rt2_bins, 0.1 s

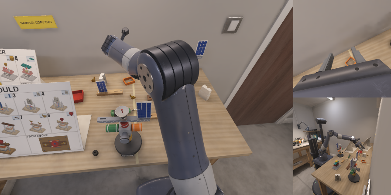R 714 204 1115, 80 -11 -59, -19 -98 -7, 60. Base. Head -5 47. Camera 21 147 1510, 68 -6 -73, -9 -100 0

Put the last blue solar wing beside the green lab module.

0 119 142 119 128 139 132 116 128 128 128 128 128
